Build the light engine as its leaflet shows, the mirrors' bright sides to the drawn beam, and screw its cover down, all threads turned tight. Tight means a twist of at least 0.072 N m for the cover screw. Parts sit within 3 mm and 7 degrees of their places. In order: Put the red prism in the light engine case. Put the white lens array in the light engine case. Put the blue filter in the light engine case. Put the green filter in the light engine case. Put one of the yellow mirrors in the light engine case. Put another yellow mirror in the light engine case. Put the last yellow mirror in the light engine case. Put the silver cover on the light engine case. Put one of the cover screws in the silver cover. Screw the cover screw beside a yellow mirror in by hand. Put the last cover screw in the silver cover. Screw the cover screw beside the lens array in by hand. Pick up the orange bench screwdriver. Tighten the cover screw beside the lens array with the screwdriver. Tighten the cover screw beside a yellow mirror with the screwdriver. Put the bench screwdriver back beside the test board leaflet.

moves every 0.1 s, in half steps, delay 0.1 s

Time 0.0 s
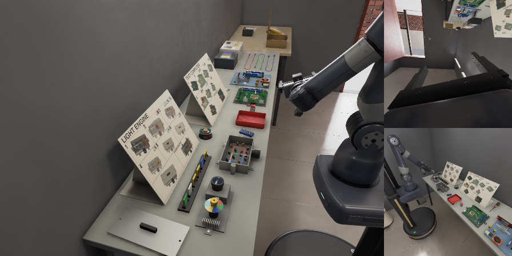C532 R600606504524511597409537518110e634531435

hold
R500502504500500504500
R498506510500502511495
R496514522499504523500
R492522536500504539496
R492530546498508553500
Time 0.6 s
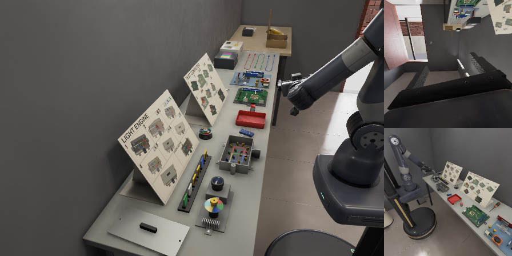C532 R600609508524515596405524520101e633531435

R488538556497512566494
R488542562497516572500
R487542564497518572495
R485540563498522570500
R485542563496524569495
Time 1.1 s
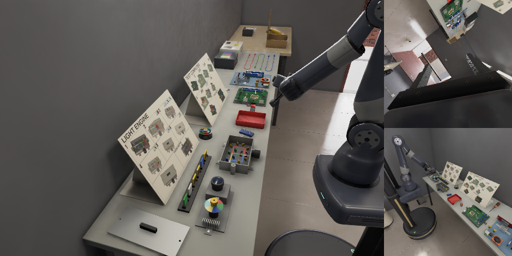C532 R596621526523534591416459536090e624532443

R486542561496526569500
R489540560496528569495
R488540562495532567500
R488540562494534564495
R486542561495536565500
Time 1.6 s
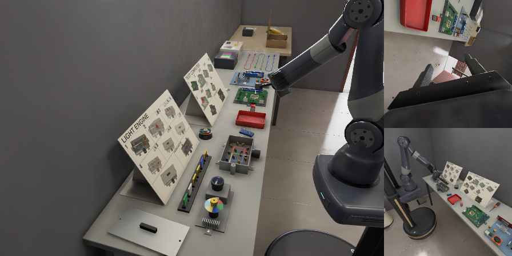C532 R592632543520553582471423557075e617535455

R487542559494540562495
R487540559493542560500
R486540561493544560495
R487540559494546558500
R488540558493546555495
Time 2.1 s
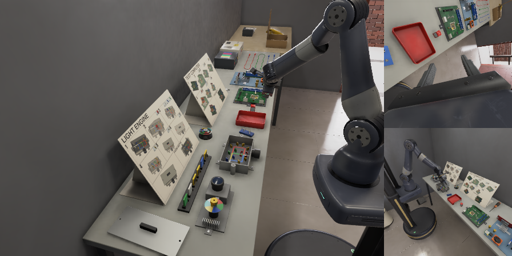C532 R589643558517568572534428560065e613540467

R489540560491550555500
R488540562490552552495
R486538557491554548500
R486538557490556548495
R487540559490556546500
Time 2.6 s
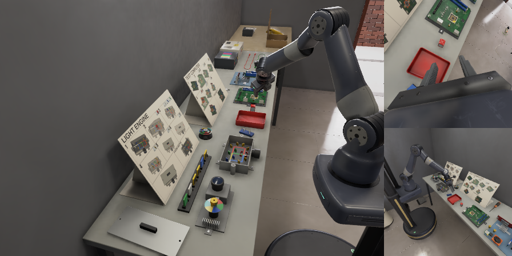C532 R584655576513582556590467528050e609553486

R488544562489560543496
R491552561489556539500
R491560559489548532500
R496564552494534521500
R501562539498516510500
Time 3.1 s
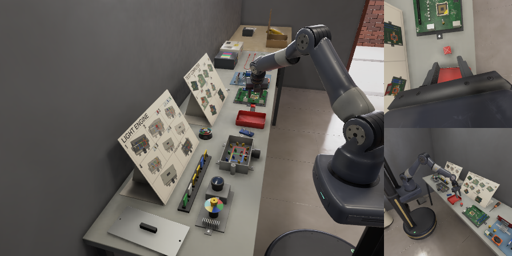C532 R582671593508591542599499483046e606572503

R504548523
R504530512
R502514505
hold
hold
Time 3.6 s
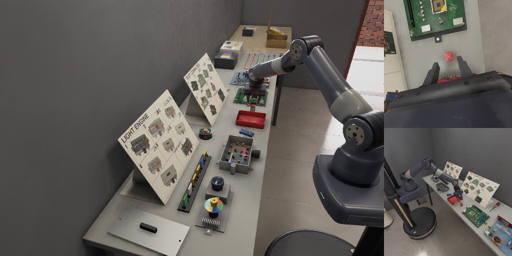C532 R582679597508591541598500481046e606578508

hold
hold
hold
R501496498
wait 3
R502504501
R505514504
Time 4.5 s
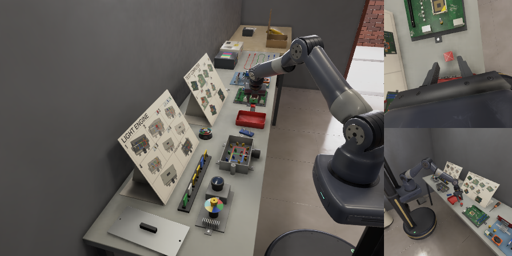C532 R582679597508591542598500482046e606578507

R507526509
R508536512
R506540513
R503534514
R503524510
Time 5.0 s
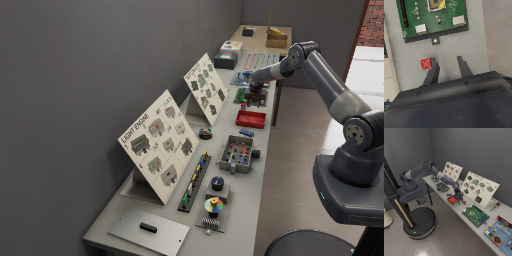C532 R584689601508591541598500482046e606587512

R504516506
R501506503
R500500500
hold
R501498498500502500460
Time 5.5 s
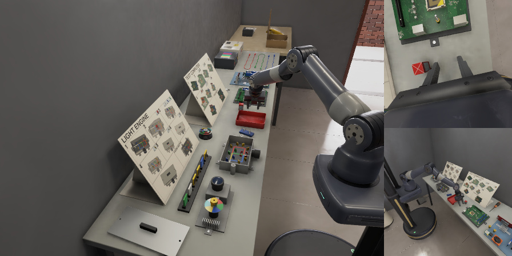C532 R584691602508591542598500482046e606589513

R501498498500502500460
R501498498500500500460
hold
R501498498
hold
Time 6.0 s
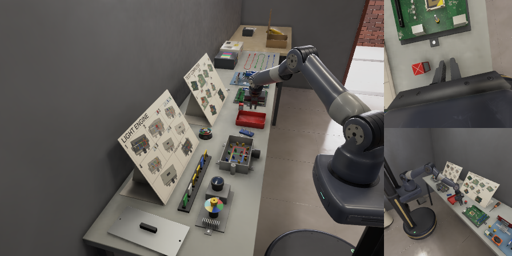C532 R584691602508591541598500481009e605589513

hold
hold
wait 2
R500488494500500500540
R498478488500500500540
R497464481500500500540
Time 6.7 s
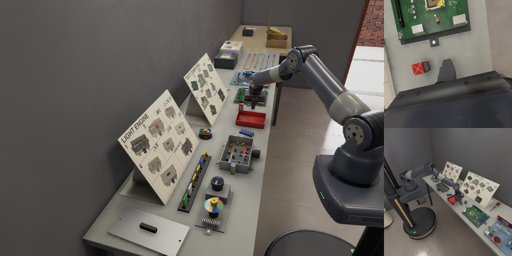C532 R584690601508591541598500481006e606587512

R493456480500500500535
R477458488
R458470498
R444484510500502500500
R436496520
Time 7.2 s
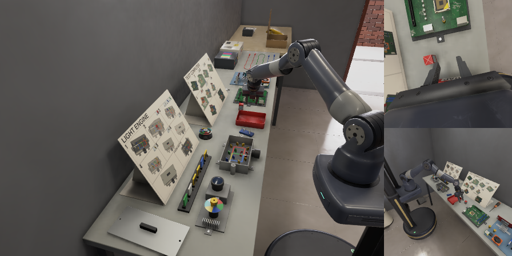C532 R579681599508591541598500481046e604582509

R449514525500502500500
R467526523
R487536523
R499536519
R505532515
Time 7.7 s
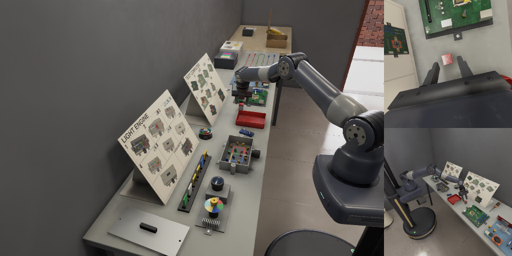C532 R567686605509591541598500479046e597597512

R505522509
R503510503
hold
hold
R501498498500500500460
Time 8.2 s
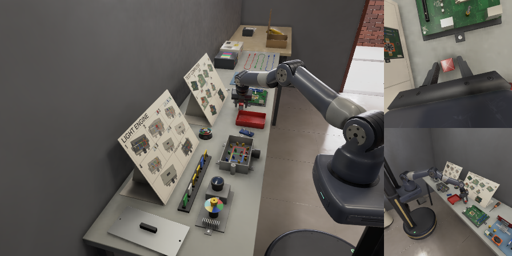C532 R568691607509591541598500480046e597603514

R501498498500500500460
R501498498500500500460
R503498499500500500467
hold
hold
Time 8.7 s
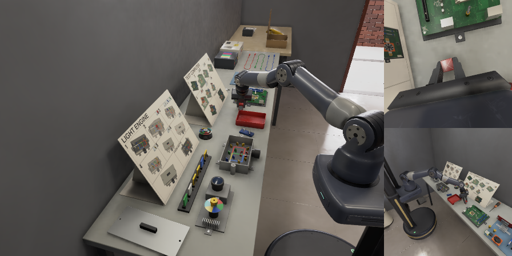C532 R568691607509591541598500480026e597604514

R501498498
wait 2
R501488498
R501474496
R502452494
R503434493
R504416491
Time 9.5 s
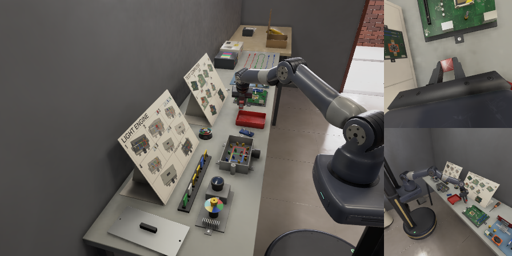C532 R568684607509591541598500480025e598597512

R503406486
R504404480500498500500
R502408468498490499500
R497426438492474499500
R492454406490460498500
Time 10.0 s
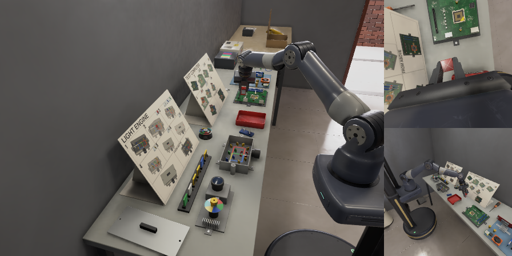C532 R568662603508591541599500483025e601581507

R489478388490450498500
R486492378490444498500
R486500378490444498500
R485502376491442501500
R485502376495442502500
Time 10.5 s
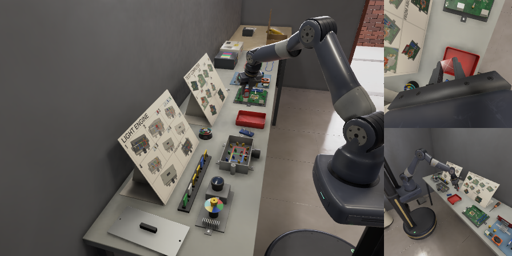C532 R565656570490594531594498535025e607554487

R486500378499442504500
R486500378500442504500
R486500380500442506500
R486500380503444508500
R487500387505446509500
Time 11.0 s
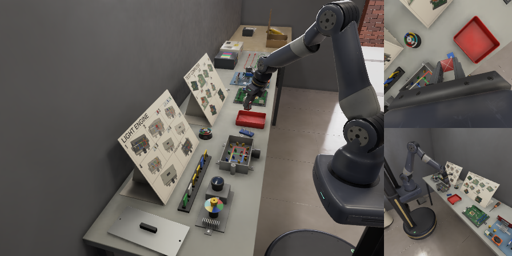C532 R562656540473594522566501575025e612544474

R489500403506454507500
R490498423506464507500
R493498448504476506500
R497500469501484503500
R499500487
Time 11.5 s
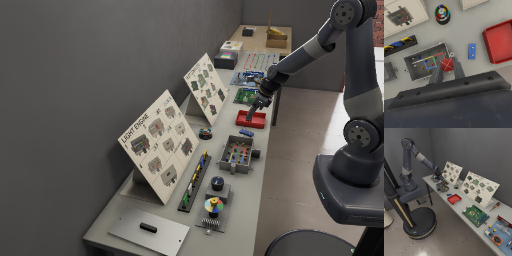C532 R560656515460591514532500595025e616538463

R500500496500498500500
hold
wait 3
R499500502
hold
R502500501
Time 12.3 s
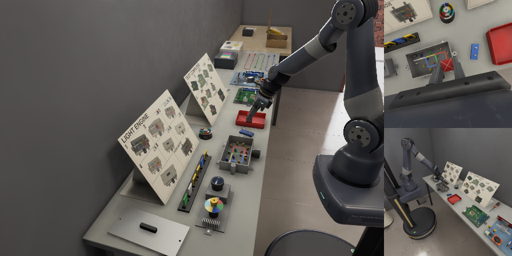C532 R559656515460591513530500595025e616538463

hold
hold
B500501500
B502510500
B506524500
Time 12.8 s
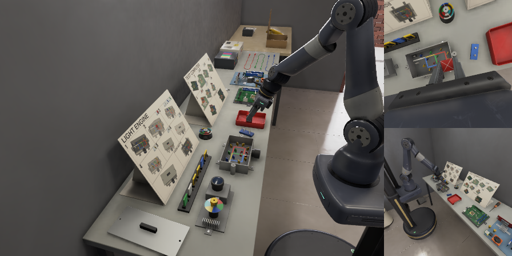C532 R560656515460591513530500595025e616538461

B509536500
B509539500
B507532500
B504517500
hold
